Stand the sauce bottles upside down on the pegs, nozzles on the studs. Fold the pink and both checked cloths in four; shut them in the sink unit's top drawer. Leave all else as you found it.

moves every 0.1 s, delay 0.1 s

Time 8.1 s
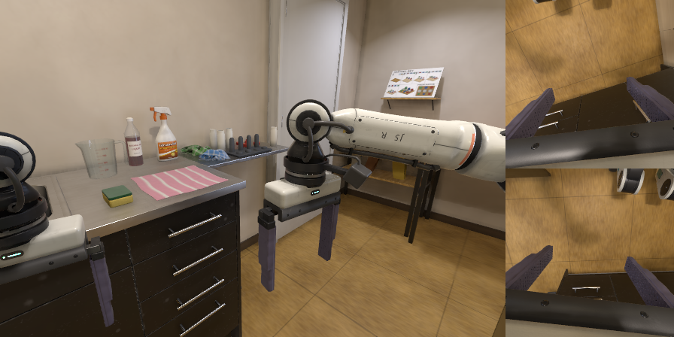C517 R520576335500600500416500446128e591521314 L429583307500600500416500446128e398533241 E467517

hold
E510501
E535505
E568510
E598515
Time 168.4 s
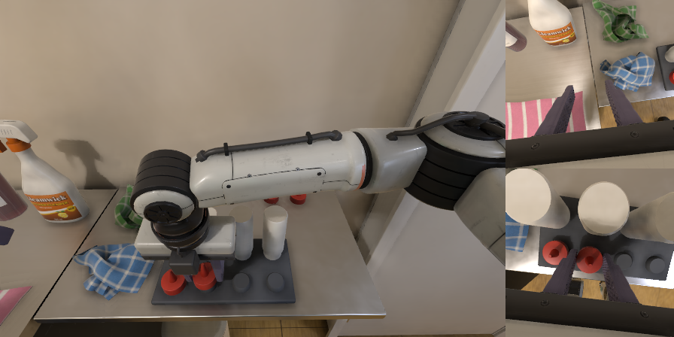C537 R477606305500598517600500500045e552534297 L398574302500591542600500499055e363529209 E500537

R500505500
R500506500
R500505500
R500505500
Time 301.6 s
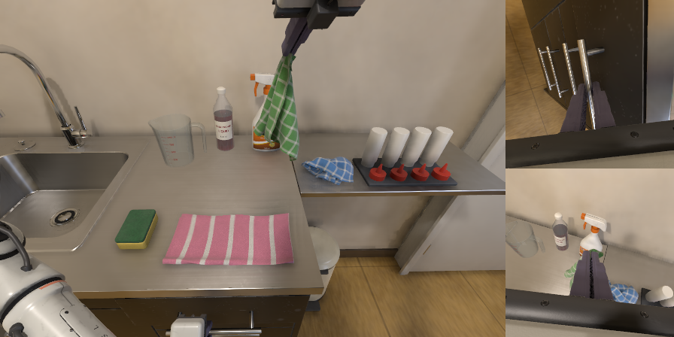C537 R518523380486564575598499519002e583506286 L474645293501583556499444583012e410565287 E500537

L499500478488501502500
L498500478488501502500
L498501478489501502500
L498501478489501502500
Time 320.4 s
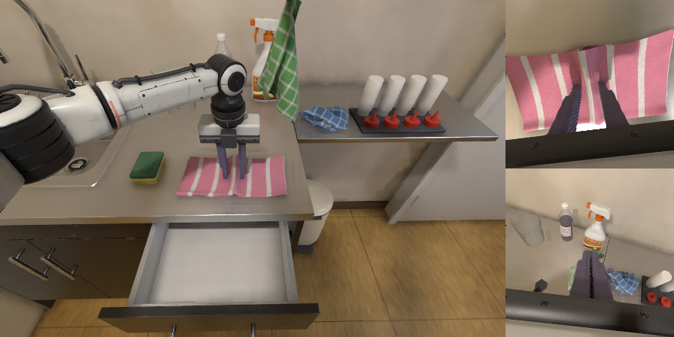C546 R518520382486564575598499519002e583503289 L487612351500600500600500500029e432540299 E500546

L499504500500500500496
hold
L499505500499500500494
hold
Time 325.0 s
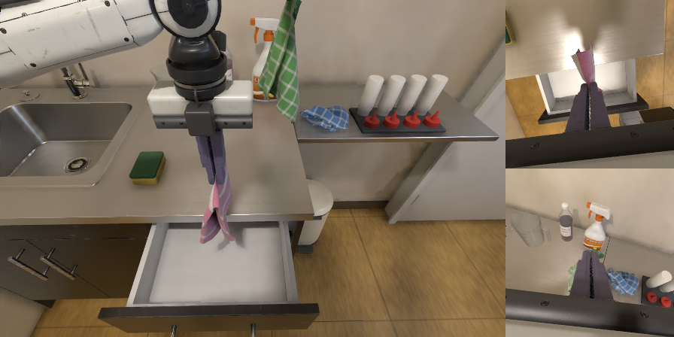C546 R518520382485564575598499520002e583503288 L483578314500600500600500500004e411524294 E500546

L498501476
L498500479
L498500483
L498500486
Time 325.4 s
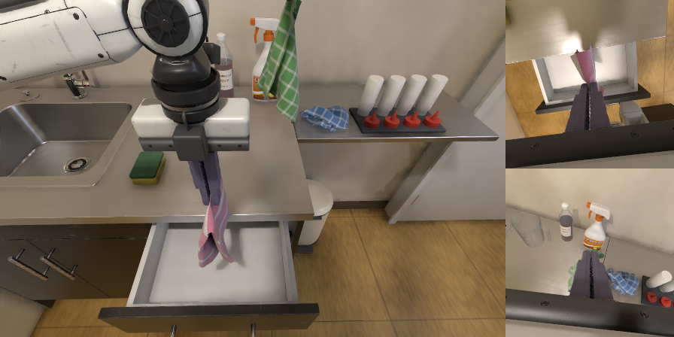C546 R518520382485564575598499520002e583503288 L482578303500600500600500500004e409524293 E500546

L499500490
L499500494
hold
hold
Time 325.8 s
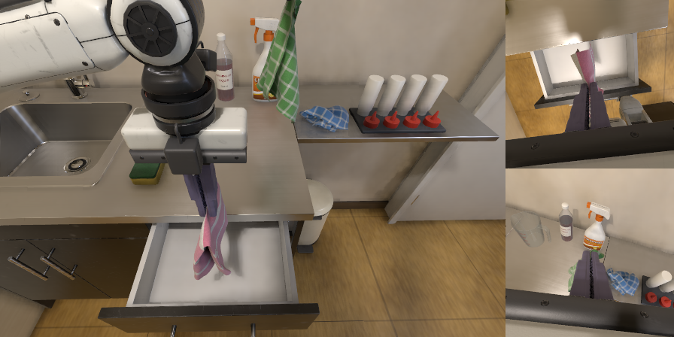C546 R518520382486564575598499519002e583503288 L482578300500600500600500500004e408524292 E500546

hold
hold
hold
hold
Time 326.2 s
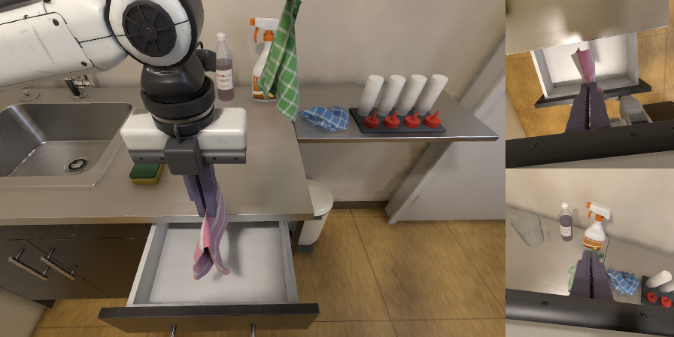C546 R518520382486564575598499519002e583503288 L481578300500600500600500500004e408525292 E500546

hold
hold
hold
hold
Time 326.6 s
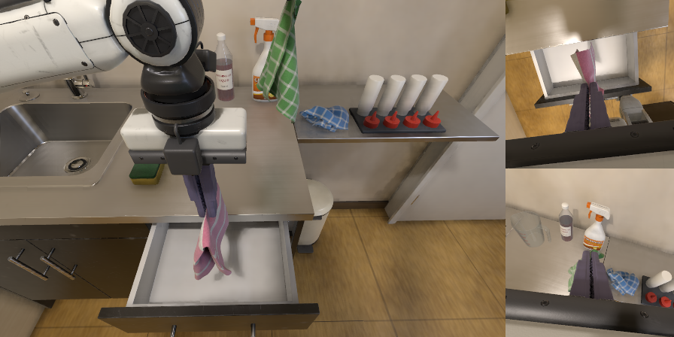C546 R518520382486564575598499519002e583503288 L482578300500600500600500500004e408525292 E500546

hold
hold
hold
hold
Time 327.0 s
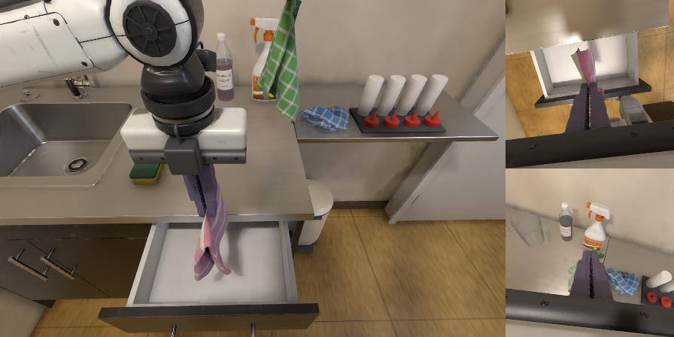C546 R518520382486564575598499519002e583503288 L482578300500600500600500500004e408525292 E500546

hold
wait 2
L499503500
L498506499
L495510498e496502498
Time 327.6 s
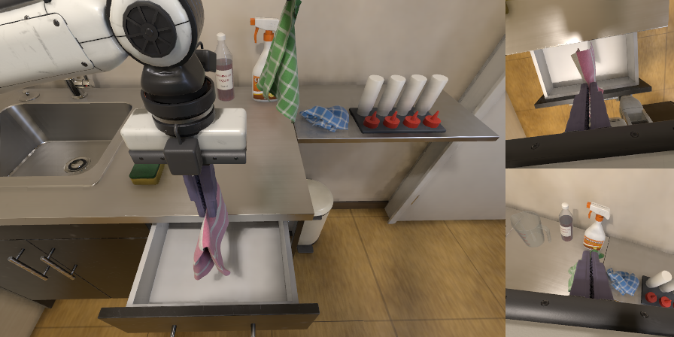C546 R518520382486564575598499519002e583503288 L481580300500600500600500500004e407525292 E500546

L493513498e494503497
L491516498500499500500
L490519497
L490520498
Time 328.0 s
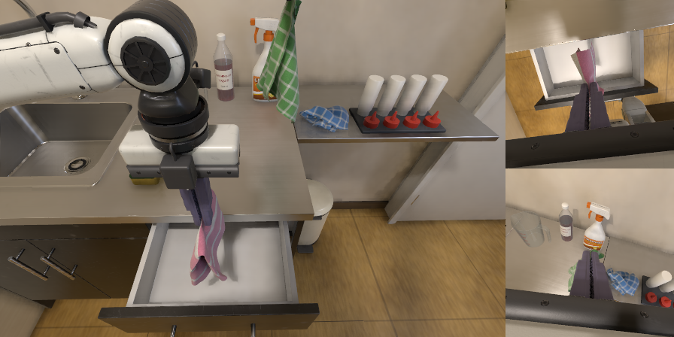C546 R518520382485564575598499520002e583503288 L478586299500600500600500501004e403528291 E500546

L490520498
L491519499
L491519499
L491520500500500501500
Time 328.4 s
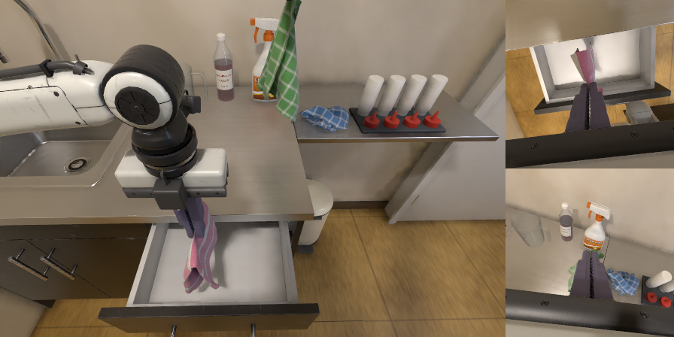C546 R518520382485564575598499519002e583503288 L473596299500600500600500501004e399533289 E500546

L492520501
L492520501
L491520501
L491520501
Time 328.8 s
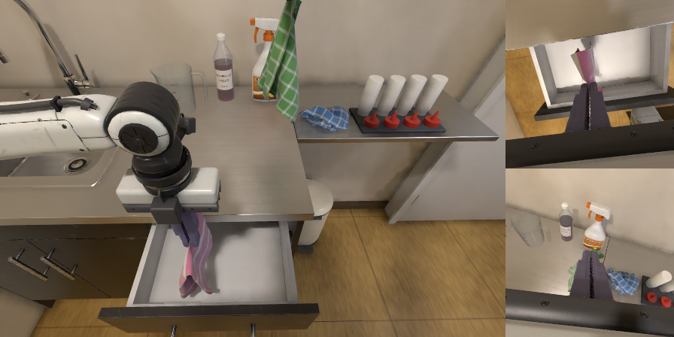C546 R518520382485564575598499519002e583503288 L470603299499600500600501501004e396538287 E500546

L492520502
L494519502
L497517502e498506498
L502515502e501504501
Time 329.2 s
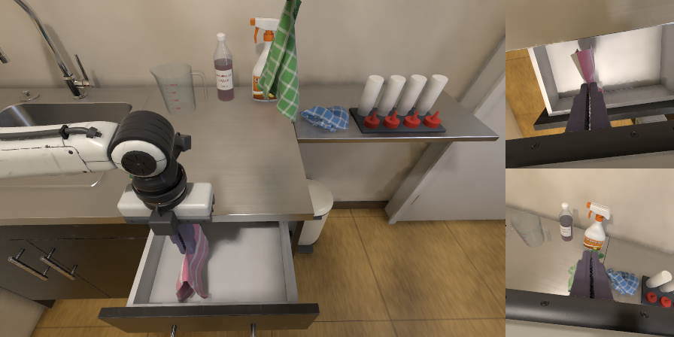C546 R518520382486564575598499519002e583503288 L467612300499600499600501501004e394542285 E500546

L507514503
L510513503
L512511503
L513511502
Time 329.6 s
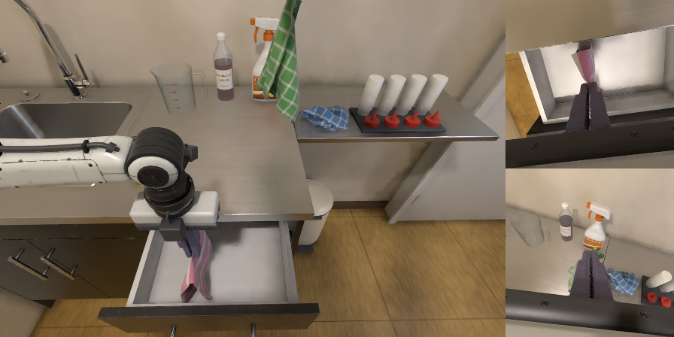C546 R518520382486564575598499519002e583503288 L470618301499600500600501501004e398544287 E500546

L514511502
L515511502
L515511501
L516511500
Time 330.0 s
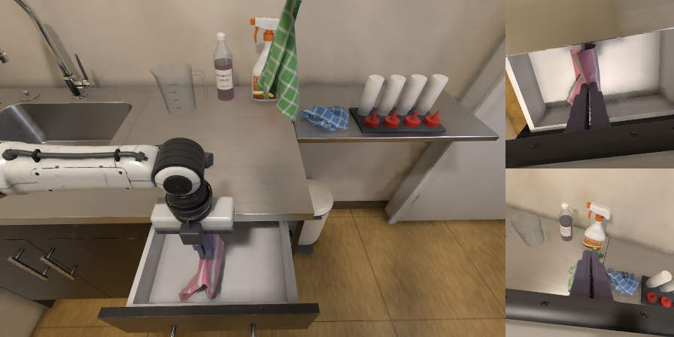C546 R518520382486564575598499519002e583503288 L477624302499600499600501501004e404548290 E500546

L516512500
L516512500
L516511500
L516511500
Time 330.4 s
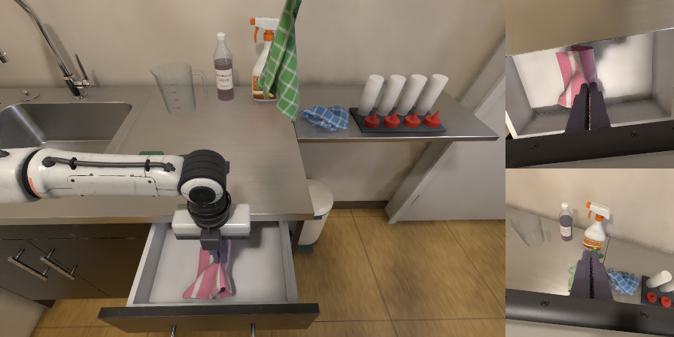C546 R518520382486564575598499519002e583503288 L484628302499600500600501501004e411551293 E500546

L516512500
L516511501
L516511501
L516510500
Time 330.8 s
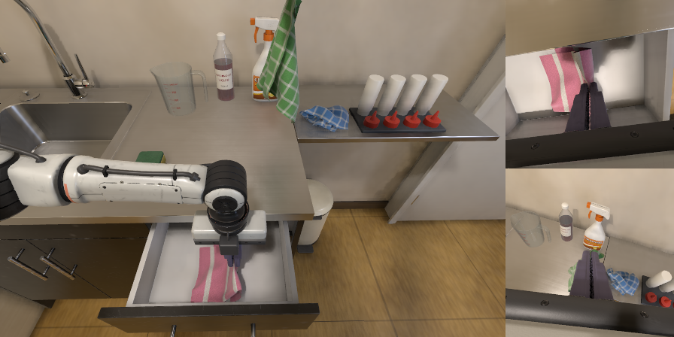C546 R518520382486564575598499519002e583503288 L491633302499600500600501501004e418555294 E500546

L516509499
L515509500
L515510500
L515509500
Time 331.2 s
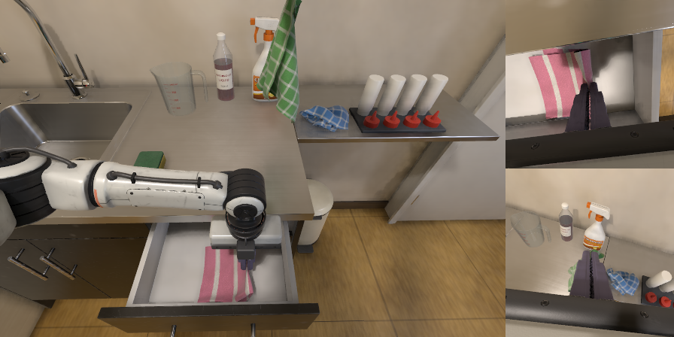C546 R518520382486564575598499519002e583503288 L497638302499600500600501501004e425558295 E500546

L515509500
L515509500
L515509500
L514508500
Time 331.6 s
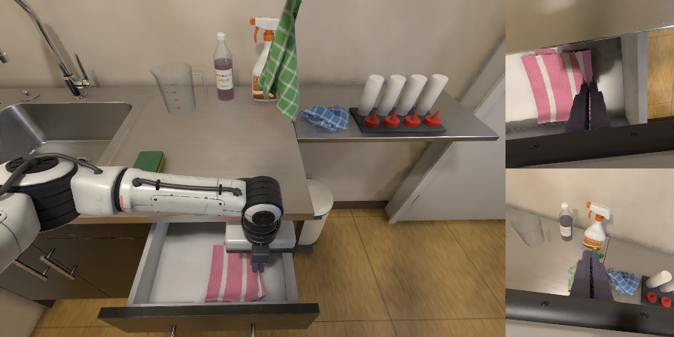C546 R518520382486564575598499519002e583503288 L504642302499600499600501501004e432560295 E500546

L512507500e512502500
L508505500e508501500
L505503500e504500500
hold
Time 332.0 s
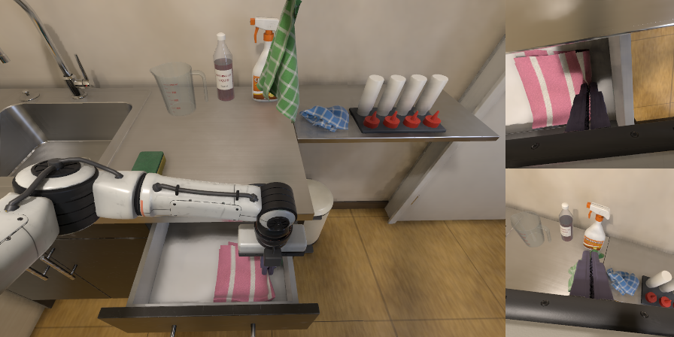C546 R518520382486564575598499519002e583503288 L509645302499600500600501501004e436561295 E500546

hold
hold
L500500500500500500524
hold
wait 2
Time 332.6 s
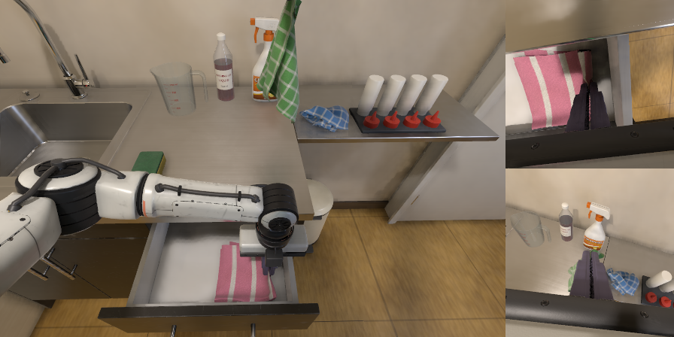C546 R518520382486564575598499519002e583503288 L509645302499600500600501501020e436561295 E500546

hold
hold
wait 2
L500497500
L500493500
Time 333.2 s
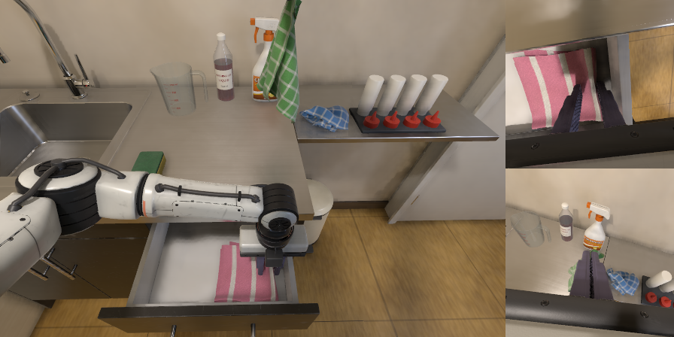C546 R518520382486564575598499519002e583503288 L509644302499600500600501501028e436561295 E500546

L500488501
L500483501
L500477500
L500473500
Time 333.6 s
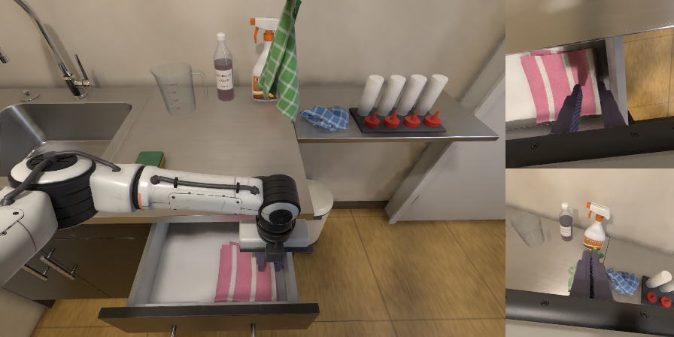C546 R518520382486564575598499519002e583503288 L509637302500600500600500501028e436558296 E500546

L499470501500500500500
L500469500
L500469500500501500500
L500470500
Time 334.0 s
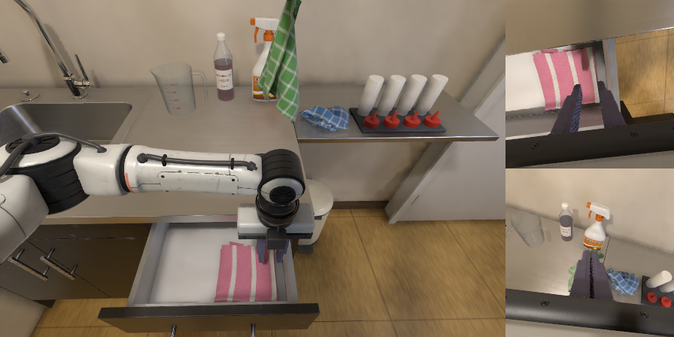C546 R518520382486564575598499519002e583503288 L509622302500600500600500500028e434551298 E500546

L499471501501500500500
L499472504503501499500
L498475508505502499500
L496479511508502499503e492483501
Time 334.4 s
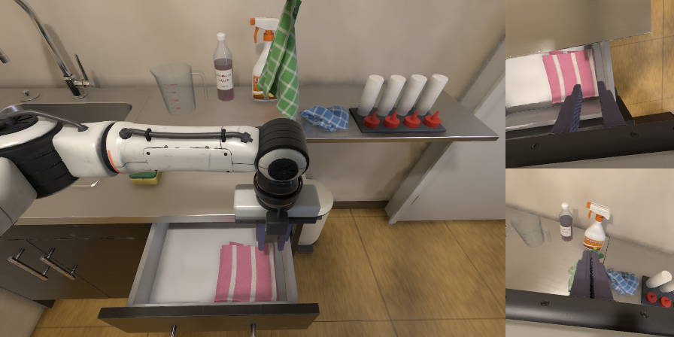C546 R518520382485564575598499520002e583503288 L508610305501600506600499498028e433545299 E500546

L495481516512503498500
L494484519514503498504
L493485521515504498500
L493485522516504498503
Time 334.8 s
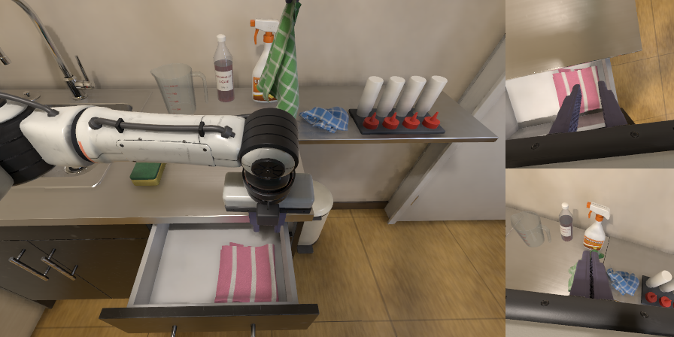C546 R518521382486564575598499519002e584503288 L506604312505597525600497493032e427539299 E500546

L493485522517504498500
L493484522517504497500
L494484522516504497500
L493484522516504498503
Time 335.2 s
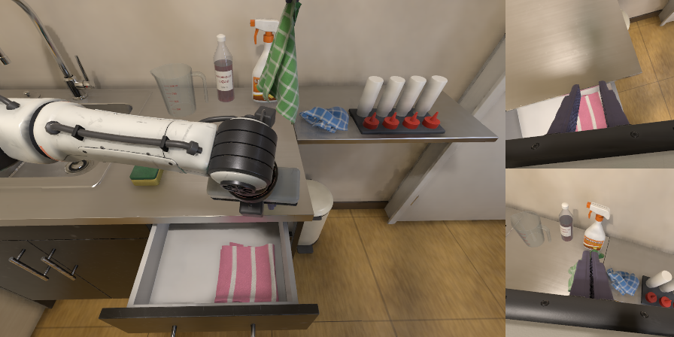C546 R518521382485564575598499520002e584503288 L503597322511587548599495486034e421536298 E500546

L493483521517504498500
L494483521517504497500
L494484521516504497500
L493483521516504498500
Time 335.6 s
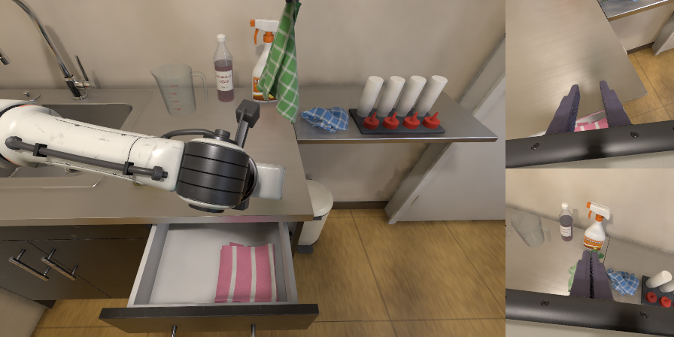C546 R518521382485564575598499520002e584503288 L500590331518572567598496478037e414534296 E500546

L493482520516504498500
L494483518516504498503
L495486515514503498500
L496489512511502498500
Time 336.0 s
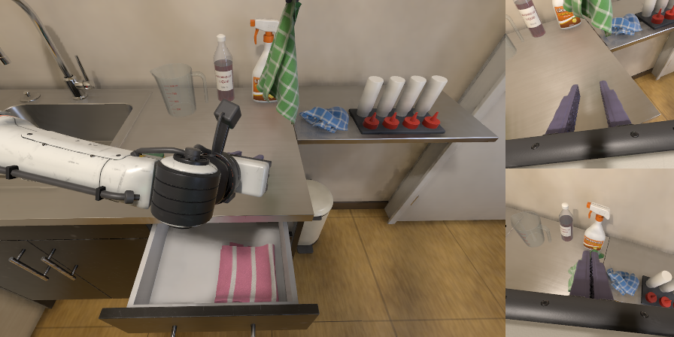C546 R518521382485564575598499520002e584503288 L497583339524554581596499472039e407534293 E500546

L497492509507502499500
L498495505504501499500
hold
L500500501501500500500
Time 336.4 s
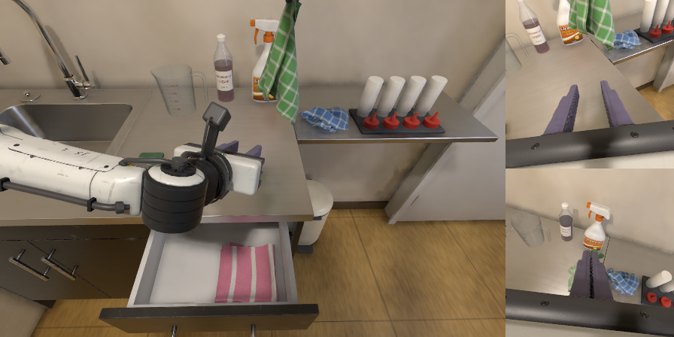C546 R518521382486564575598499519002e584503289 L496580342526547584596499470040e405535292 E500546

hold
hold
L501499501
L502497503501499500500
L503495507502498499500
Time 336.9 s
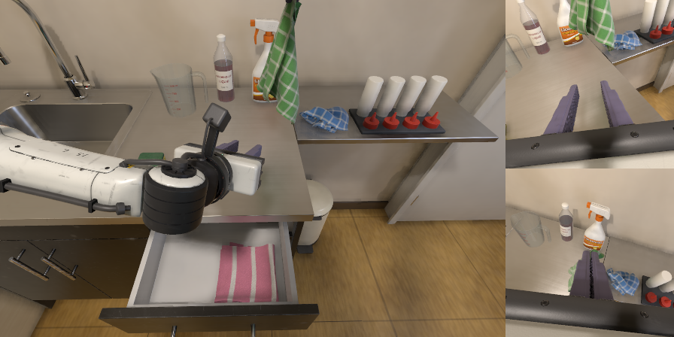C546 R518521382486564575598499519002e584503289 L497580342526547584596500470040e406535292 E500546

L505494510503497499500
L508491513503496500500
L509489515504495499497
L510487518505494499500
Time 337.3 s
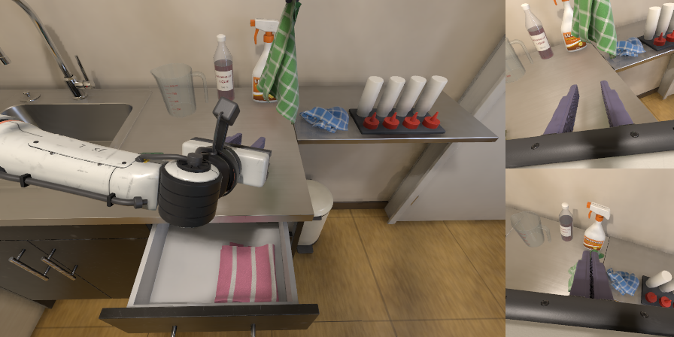C546 R518521382486564575598499519002e584503288 L500576348521542588597500477040e412535295 E500546

L510487519506493499500
L510487518505494499500
L509489516505495499500
L507490513504496499500
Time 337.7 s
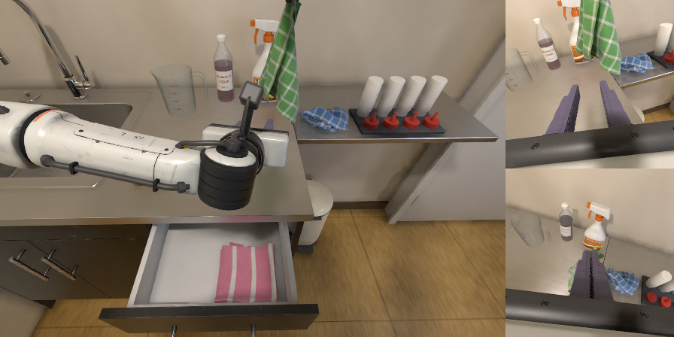C546 R518521382486564575598499519002e584503288 L504571355514536592599500485037e421535298 E500546

L506493510503496499500
L505494507
L503497504502499500500
hold
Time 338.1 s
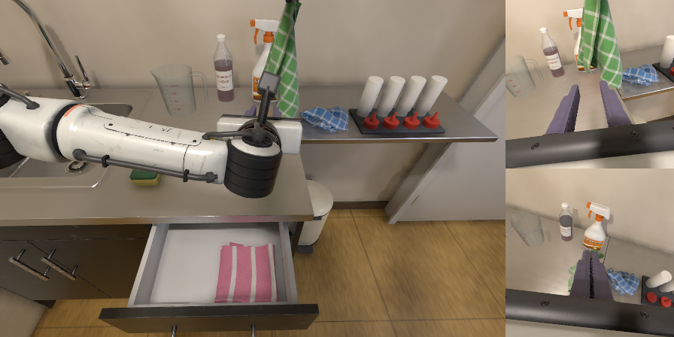C546 R518521382486564575598499519002e584503288 L506568359510532594599500490037e426535299 E500546

L499500501
hold
hold
L501500503500499500500
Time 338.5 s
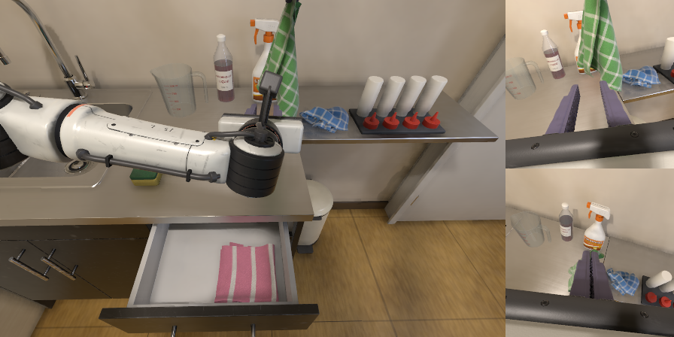C546 R518521382486564575598499519002e584503288 L506568360510531595599500490037e426535299 E500546

L501500506500498500497
L502501511500497500500
L502501515500497500500
L503502517500496500500
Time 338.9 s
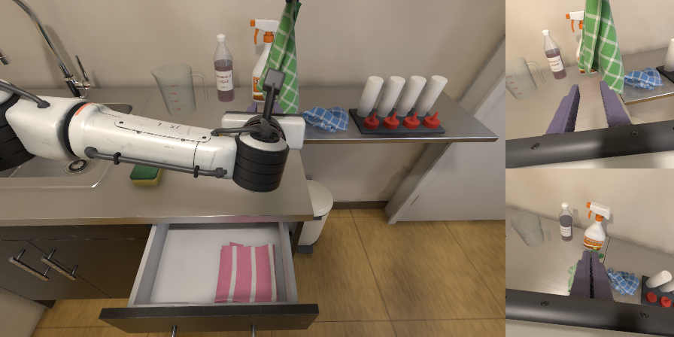C546 R518521382486564575598499519002e584503289 L507568364506531595600500494033e429535299 E500546

L503502517500496500497
L503502517500497500500
L502501516500497500500
L500502515
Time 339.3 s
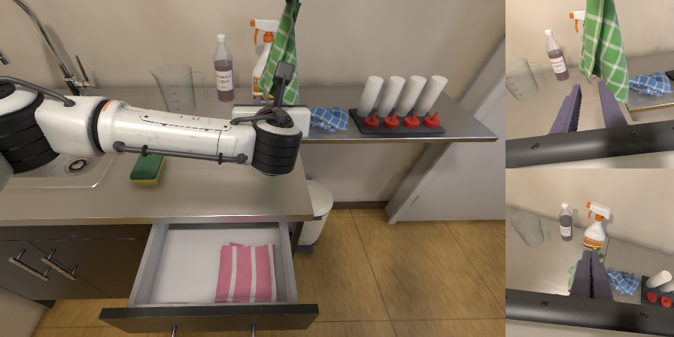C546 R518521382486564575598499519002e584503288 L508569372500531595600500500030e434536300 E500546

L500503513
L500503513
L500503512
L500503512
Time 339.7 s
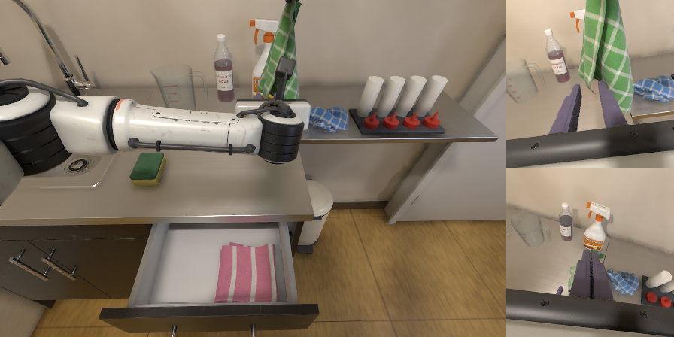C546 R518521382486564575598499519002e584503288 L508570377500531595600500500030e435537300 E500546

L500503512
L500503512
L500503511
L500502508
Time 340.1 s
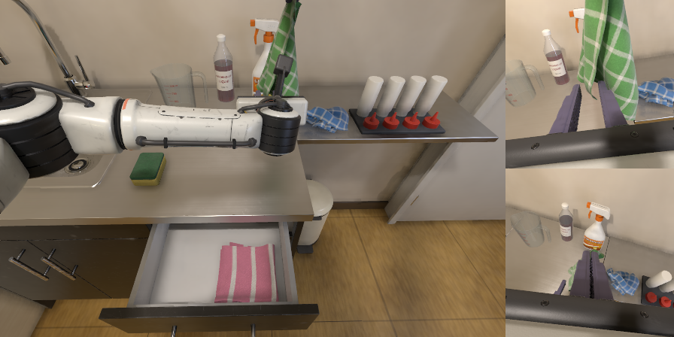C546 R518521382486564575598499519002e584503288 L508572383500531595600500500030e437538300 E500546

L500501505
hold
hold
hold
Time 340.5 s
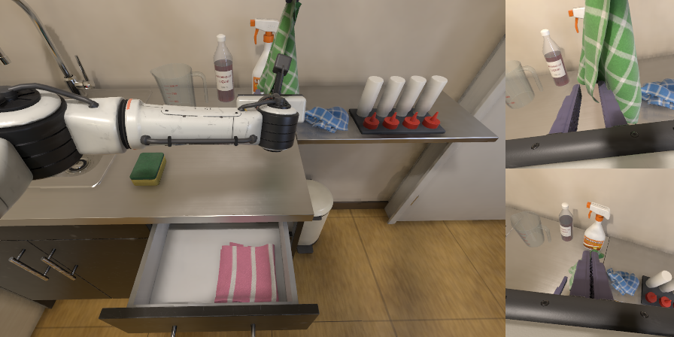C546 R518521382486564575598499519002e584503288 L508572384500531595600500500030e437538300 E500546

hold
hold
hold
L500500500500500500493
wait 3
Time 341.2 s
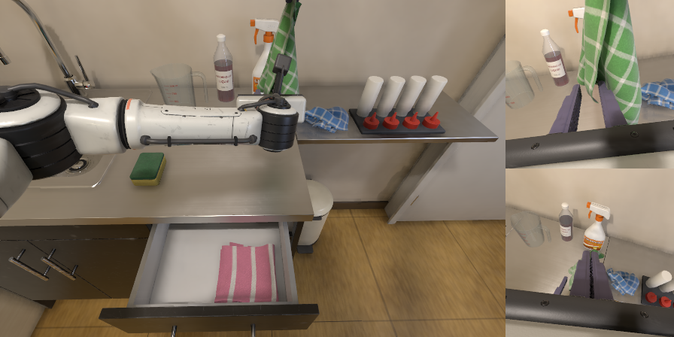C546 R518521382486564575598499519002e584503288 L508572384500531595600500500026e437538300 E500546

L500500500500500500493
hold
L500500500500500500493
hold
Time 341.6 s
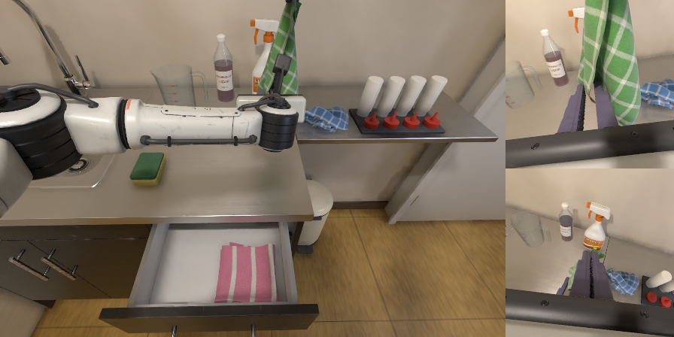C546 R518521382486564575598499519002e584503288 L508572384500531595600500500009e437538300 E500546

L500500500500500500497
hold
L500500500500500500497
hold
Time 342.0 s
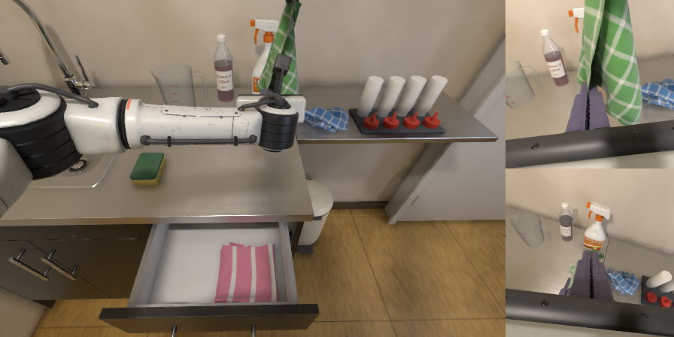C546 R518521382486564575598499519002e584503288 L508572384500531595600500500002e437538300 E500546

hold
L500500500500500500504
hold
hold
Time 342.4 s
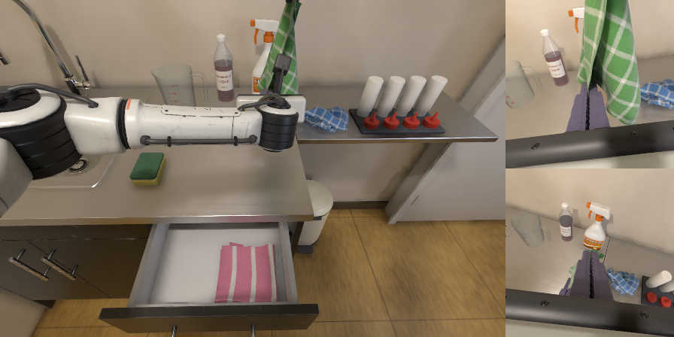C546 R518521382486564575598499519002e584503288 L508572384500531595600500500002e437538300 E500546

hold
hold
hold
hold
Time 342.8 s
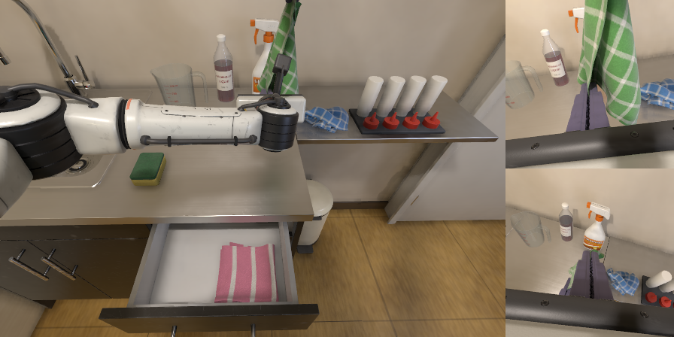C546 R518521382486564575598499519002e584503288 L508572384500531595600500500002e437538300 E500546

hold
hold
hold
hold
hold
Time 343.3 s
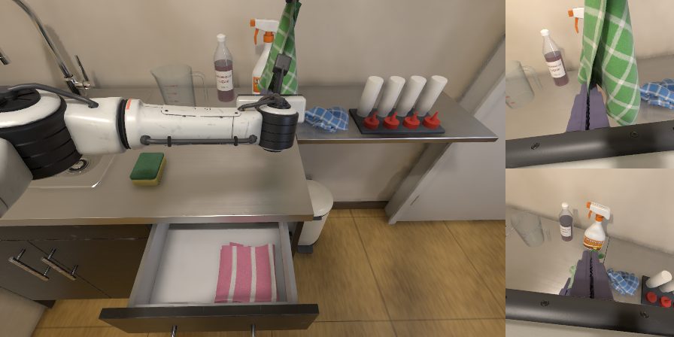C546 R518521382486564575598499519002e584503288 L508572384500531595600500500002e437538300 E500546

R500501500500501501500 L499499500500500501500
R500502500500502502500 L496499499499501502500
R501504499499503503500 L492499497499502504500
R501505499499504505500 L488499496498502506500
R501507499499506506500 L483498495498503508500
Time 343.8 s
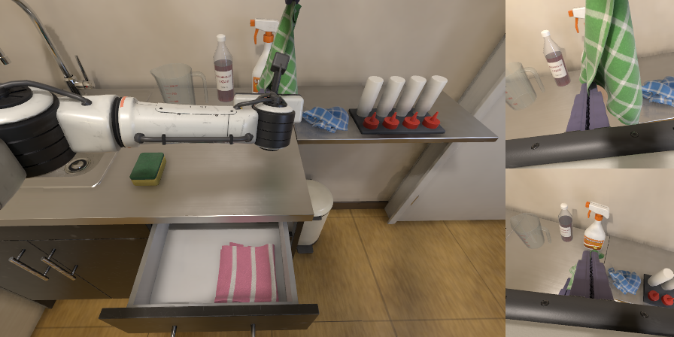C546 R518522382486564575599503516002e584504289 L505572384500532595600505498002e433537300 E500546

R501509498499507508500 L480497494497504510500
R501510498498508509500 L477497493497504511500e480484497
R501511498498509510500 L476496493497504512500
R501512498498510510500 L476496492496505512500
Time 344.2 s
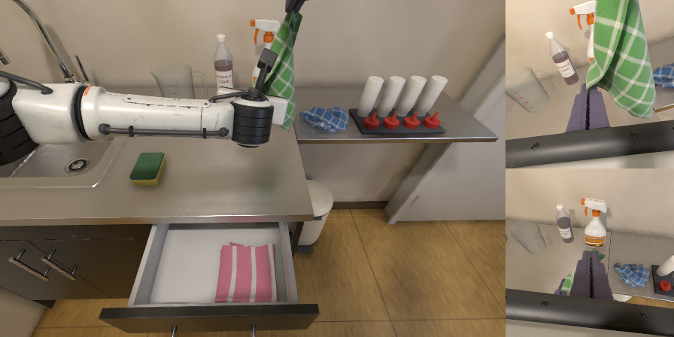C546 R518526381486564576599516504002e586506289 L496570381501535593598520492002e424530298 E500546

R501511498498510510500 L476496492496505512500
R501511497498510510500 L477494493497505513500
R501511497498510510500 L480492494497506513500
R501511497498510511500 L482490494497507513500
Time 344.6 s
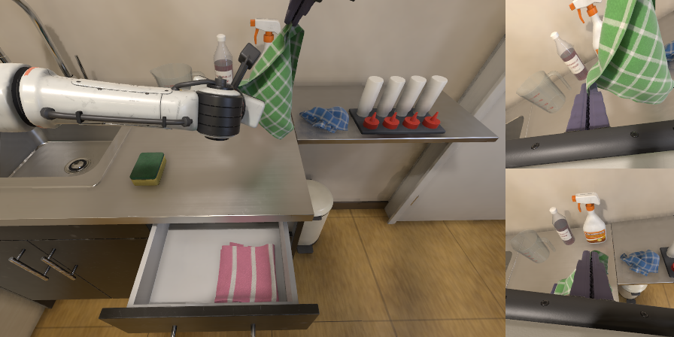C546 R519531380488564576594531489002e587509290 L486568377501540592591538483002e414524295 E500546

R500510496498510511500 L484488494497508514500
R500510495498511511500 L486486494498509514500
R499510494498511512500 L486485494498509514500
R498510494499511512500 L487485494497509514500
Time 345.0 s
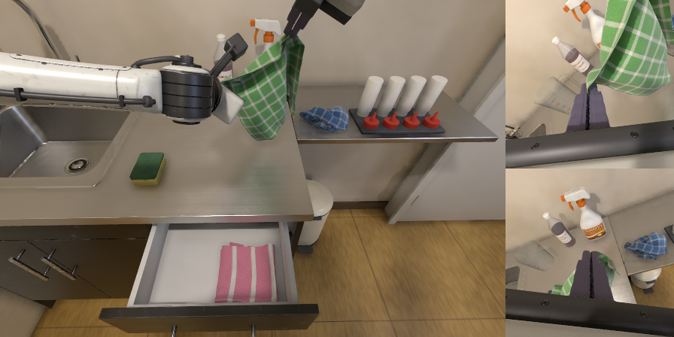C546 R519536378489564576584546473002e589512290 L479562375504544590578555470002e406516290 E500546

R499510494499511512500 L488484494497510514500
R499510494498511512500e503504500 L487484494497510514500
R499510493498512513500e502503500 L487485494497509514500
R498510493498512513500 L488486495498508513500
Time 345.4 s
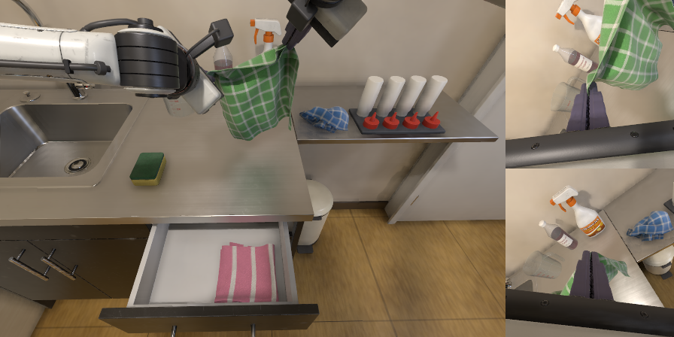C546 R518540375490564576568560459002e590514290 L473555372507549587559568457002e400508284 E500546

R499510494498511512500 L488487496498508512500
R498510494498511512500 L491489496498507510500
R498510493498512512500 L493492497499505507500
R498509494498511511500 L495495498499503505500
